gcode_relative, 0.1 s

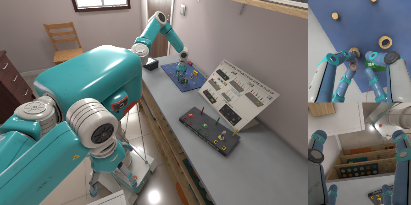R 339 -247 324, 0 0 -100, 0 100 0, 126, tips 0 -73 123, 72 0 123, 0 72 123, -72 0 123. L 166 661 55, -1 0 -100, 23 97 0, 27, tips 0 22 123, 19 0 123, 0 -19 123, -21 0 124. Base. Camera 516 -326 745, -37 61 -70, 85 53 2

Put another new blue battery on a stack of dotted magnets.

T2 G91 G1 X-2.2 Y-1.1 Z0.0 A0.0 B0.0 C0.0 S27.3
